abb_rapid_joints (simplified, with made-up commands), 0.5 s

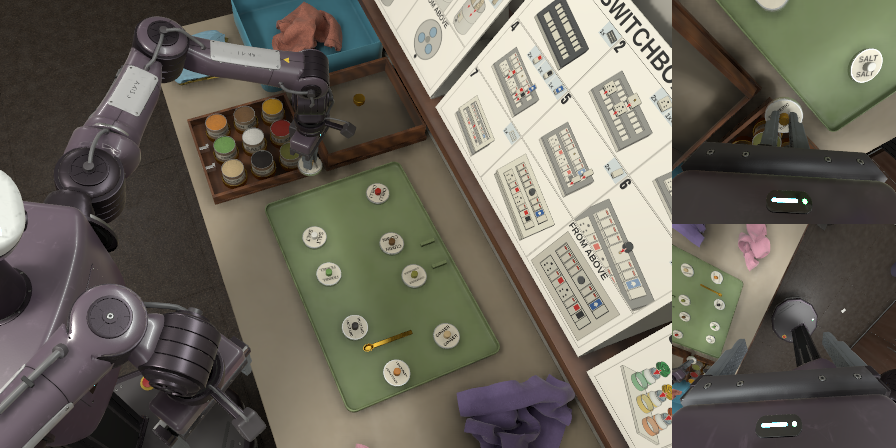R joints 170 23 -120 114 -68 68 -157, 333 -80 491, 0 0 -100, -48 -88 0, 110. L joints 76 88 -96 79 -71 7 64, 354 585 82, -2 -6 -100, -30 -95 6, 14. Torso joints 793. Base. Camera 503 -262 1327, -5 48 -87, 99 12 1
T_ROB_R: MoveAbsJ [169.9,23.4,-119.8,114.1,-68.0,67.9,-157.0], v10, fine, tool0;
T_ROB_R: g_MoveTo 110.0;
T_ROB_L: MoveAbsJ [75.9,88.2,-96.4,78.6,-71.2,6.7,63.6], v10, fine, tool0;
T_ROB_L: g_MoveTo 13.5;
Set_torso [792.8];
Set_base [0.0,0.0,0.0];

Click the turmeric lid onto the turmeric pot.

T_ROB_R: MoveAbsJ [169.8,23.4,-119.9,114.0,-68.0,67.9,-157.2], v10, fine, tool0;
T_ROB_L: MoveAbsJ [74.8,88.2,-94.2,55.7,-79.7,15.6,40.3], v300, fine, tool0;
T_ROB_L: g_MoveTo 0.0;
